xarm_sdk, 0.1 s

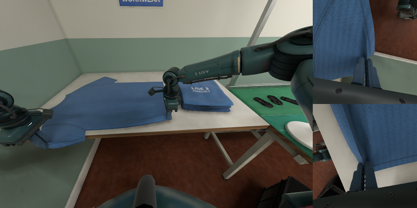R 492 -96 29, 1 0 -100, 100 0 1, 4. L 373 410 34, 1 0 -100, -100 0 -1, 4. Base. Head -4 38. Camera 115 -6 400, 79 -6 -61, -8 -100 0
right.set_servo_cartesian([492.3, -96.3, 29.0, 179.5, -0.2, 90.2])
right.set_gripper_position(30)
left.set_servo_cartesian([373.0, 409.9, 34.2, -179.3, 0.1, -89.9])
left.set_gripper_position(33)
base.move(0.0, 0.0, 0.0)
head.move(-4.3, 37.9)

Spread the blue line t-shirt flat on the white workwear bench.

right.set_servo_cartesian([468.2, -100.2, 28.9, 179.7, -0.1, 90.1])
right.set_gripper_position(0)
left.set_servo_cartesian([348.7, 406.8, 33.4, -179.6, 0.1, -89.9])
left.set_gripper_position(45)
base.move(0.0, 0.2, 0.0)
